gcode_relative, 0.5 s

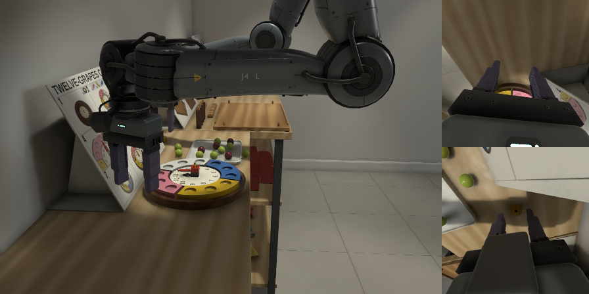R 526 -285 51, 0 0 -100, 99 12 0, 44. L 299 251 122, 0 0 -100, 99 -16 0, 59. Base. Camera -49 791 403, 31 -89 -33, -94 -33 0

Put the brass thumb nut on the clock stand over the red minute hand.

T1 G91 G1 X1.3 Y0.4 Z-30.7 A0.0 B0.1 C-12.2 S44.4
